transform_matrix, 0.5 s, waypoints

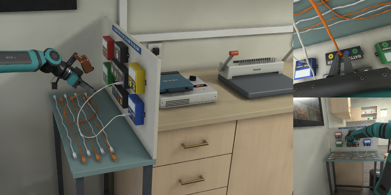R 612 -79 154, 64 -41 -65, 53 85 0, 10. Base. Camera -421 -1255 797, 71 58 -40, 65 -76 3
matrix: -0.548 0.534 0.644 0.612 0.345 0.846 -0.407 -0.079 -0.762 -0.001 -0.647 0.154; gripper: 0.010
base: 0.000 0.000 0.000

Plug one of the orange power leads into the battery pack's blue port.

matrix: -0.550 0.515 0.658 0.661 0.333 0.857 -0.393 -0.098 -0.766 0.003 -0.643 0.122; gripper: 0.000
